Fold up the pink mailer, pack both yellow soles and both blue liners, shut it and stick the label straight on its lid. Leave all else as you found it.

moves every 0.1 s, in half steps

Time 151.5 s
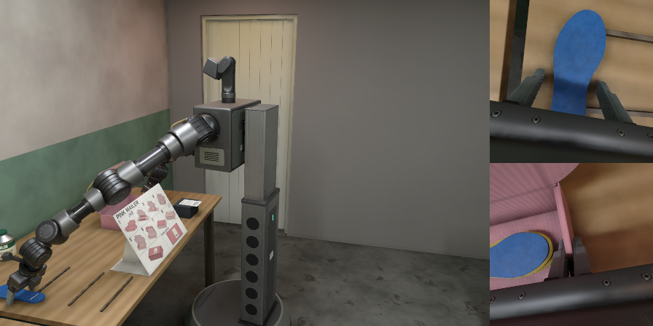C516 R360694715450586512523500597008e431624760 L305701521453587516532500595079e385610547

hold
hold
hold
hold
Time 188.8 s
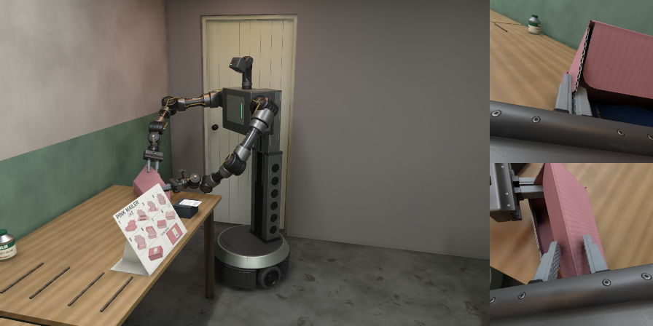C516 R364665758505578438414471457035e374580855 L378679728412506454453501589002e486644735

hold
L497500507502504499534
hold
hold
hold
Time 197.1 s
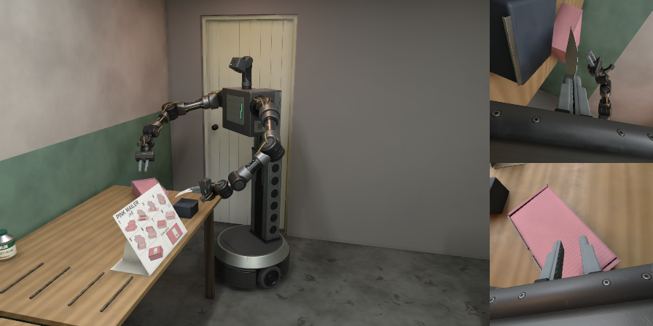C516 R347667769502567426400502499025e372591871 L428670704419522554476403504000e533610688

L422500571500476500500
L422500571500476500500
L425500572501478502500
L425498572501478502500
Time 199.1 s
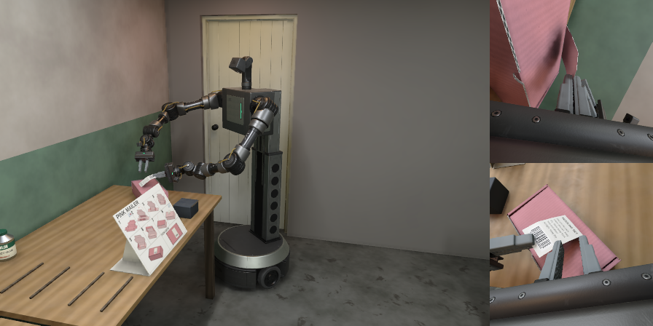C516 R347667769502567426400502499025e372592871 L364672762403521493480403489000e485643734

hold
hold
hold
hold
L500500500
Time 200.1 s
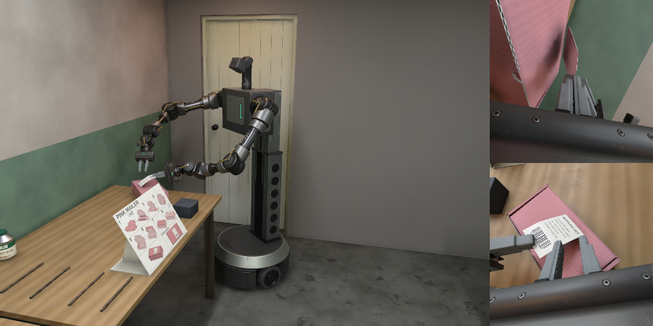C516 R347667769502567426400502499025e372592871 L364672763402521494480403489000e484643734

R506512484 L503516501
R513522468 L504532502501500497500
R519532455 L505542504505500492500
R517530456 L503538501507500488500
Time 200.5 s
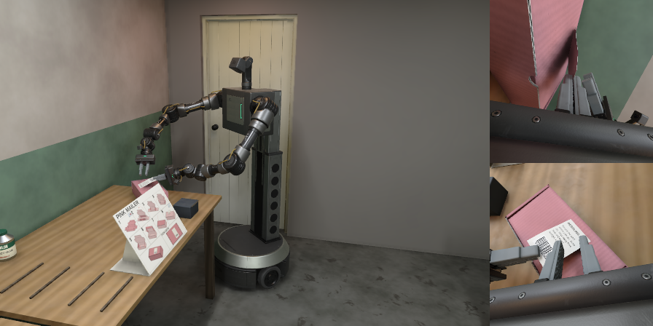C516 R349672763502567426400502499025e373595866 L364678763403524494477404487000e485644736

R517530456 L506534501512500478500
R516530459 L506524501515500471500e494486483
R513530468 L504512502511500476500
R509532477
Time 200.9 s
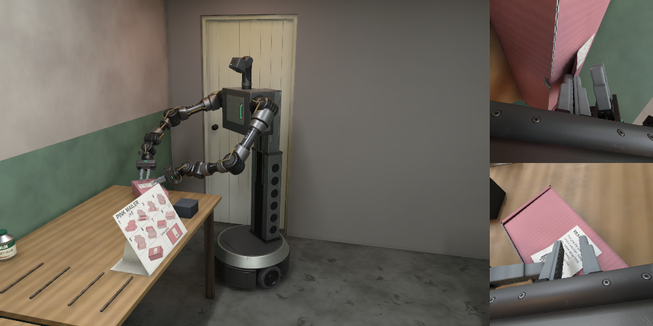C516 R352677756502567426400502499025e377599857 L365682763407538496464409480000e484643734

R505530490
R502528496
R501528502
R501526502
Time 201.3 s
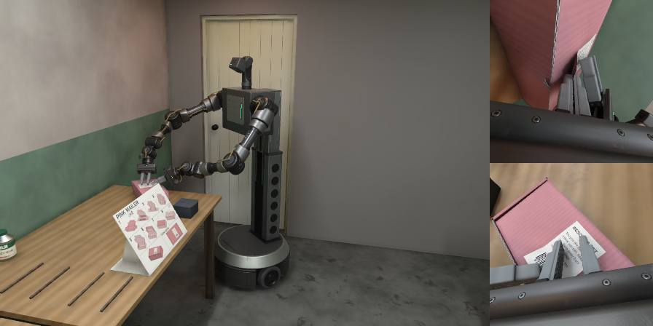C516 R353683755502567426400502499025e380604854 L365682763408539496463410480000e484643734

R500516500
hold
hold
L500494500
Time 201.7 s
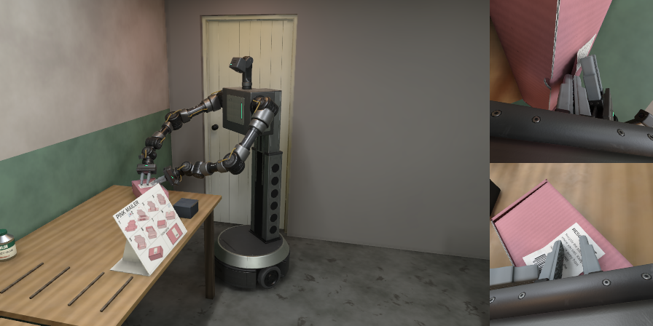C516 R352683754502566425400501499025e380605854 L365682763408539496463410480000e484643734

L500490500500500500512
hold
hold
hold
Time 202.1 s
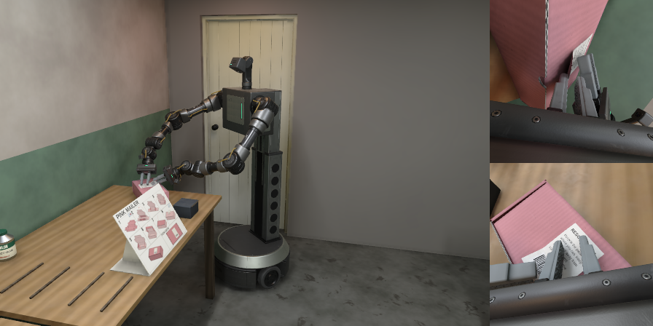C516 R352683755502566425400501499025e380605854 L365680763408539496463410479012e484642734

L504500502
L517502508
L533500515
L549486509e534508476
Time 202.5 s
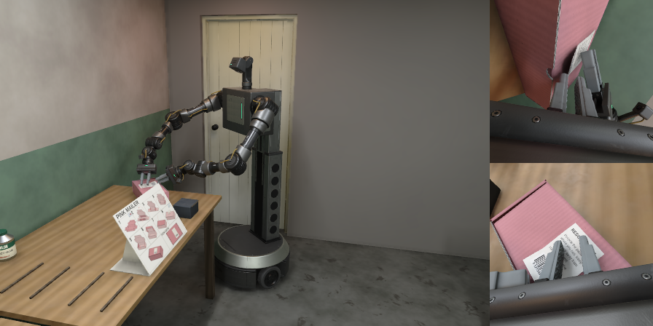C516 R352683755502566425400501499025e380605854 L369680765408539496463409480012e486644733

R505514504 L554470496500500500540e541500460
R515504509e490486511 L558454480500500500540e546492445
R527492516e482478528 L558446465500500500540e550486440
R538492523 L558438454500500500540e552478433
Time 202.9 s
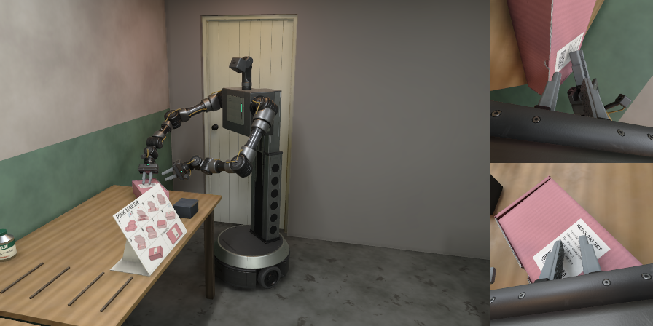C516 R355683756502567426400502499025e379603856 L380673762408539496463410480031e495643724

R545494526 L557436447500500500528e554470432
R537508521 L558434442e556466431
R518518510 L554440444e552464436
R504520502 L535462461
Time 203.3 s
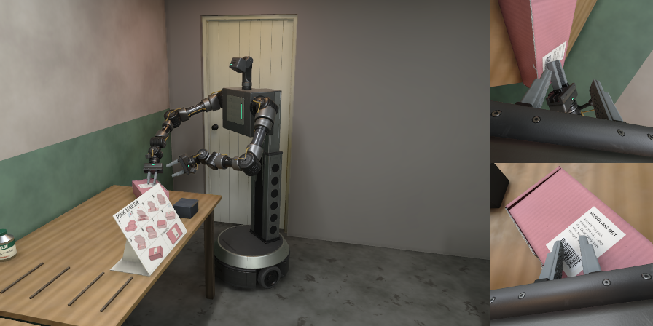C516 R361683759502567426400502499024e377603862 L392659751408539496463410480059e505637711

L514484481
hold
hold
hold
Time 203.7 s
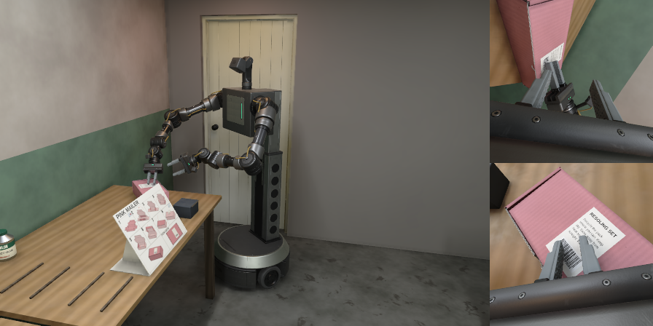C516 R361683760502567425400501499024e377603862 L393658750408539496463410480059e508635709

hold
hold
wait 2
L497502499
L496502498
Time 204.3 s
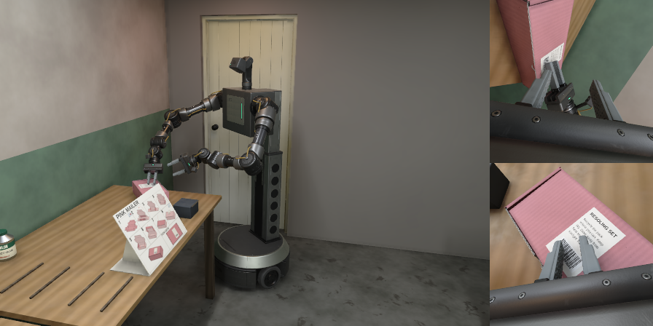C516 R361683760502567425400501499024e377603862 L393658750408539496463410480059e507635709

hold
hold
hold
R501486502
R499460506503500498540
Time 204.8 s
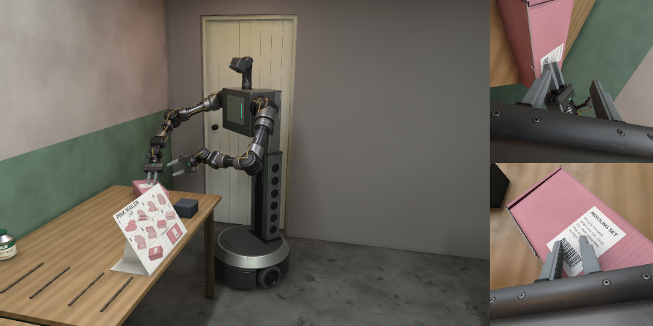C516 R362682760502567426400502499025e377603863 L392658750408539496463410480059e507635709

R489434516502500499540
R482426535500500500540
R474424552500500500540e475442561
R466426562e477438564
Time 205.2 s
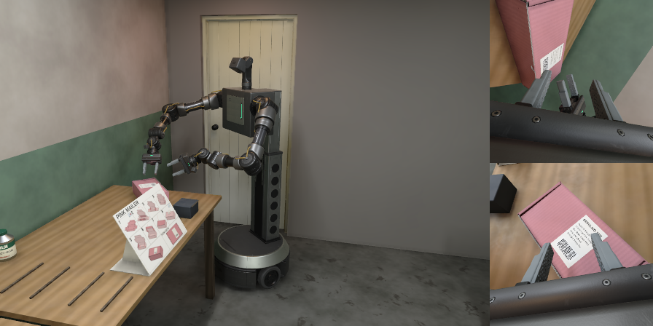C516 R358668767502567426400502499065e372594871 L392658750408539496463410480059e507635709

R462428567
R465434565
R477454543
R491478520
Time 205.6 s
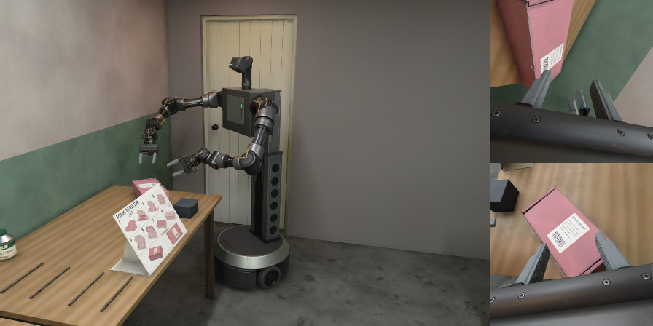C516 R352657777502567426400502499069e369584883 L392658750408539496463410480059e507635709

hold
hold
hold
hold
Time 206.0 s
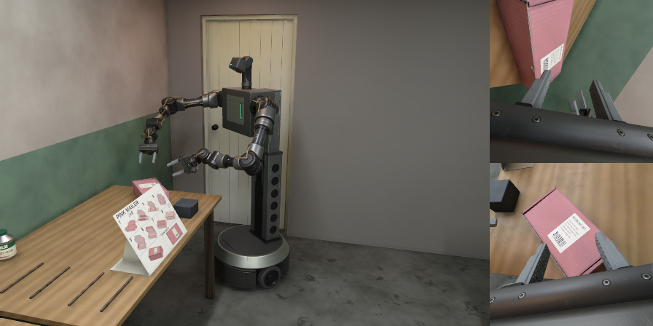C516 R352657777502567426400502499069e369584883 L392658749408539496463410480059e507635709

hold
hold
hold
hold
R500500500
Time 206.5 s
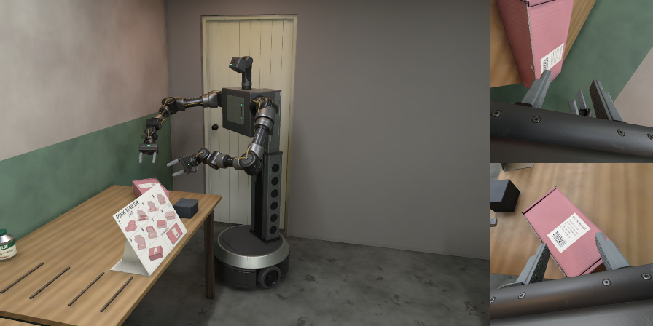C516 R352657777502567426400502499069e369584883 L392658749408539496463410480059e507635709

hold
hold
hold
hold
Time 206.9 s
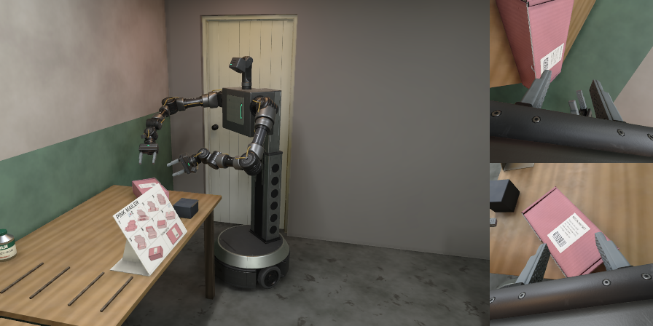C516 R352657777502567426400502499069e369584883 L392658750408539496463410480059e507635709

hold
hold
hold
hold
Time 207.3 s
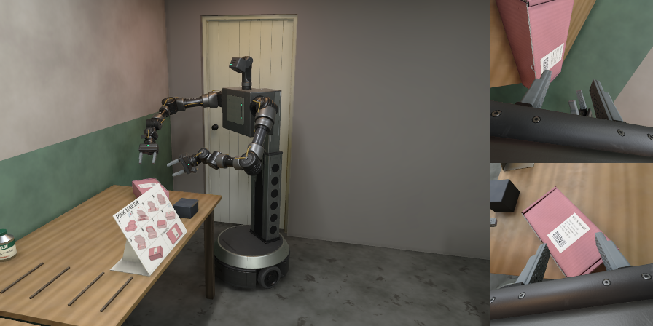C516 R352657777502567426400502499069e369584883 L392658750408539496463410480059e507635709

done
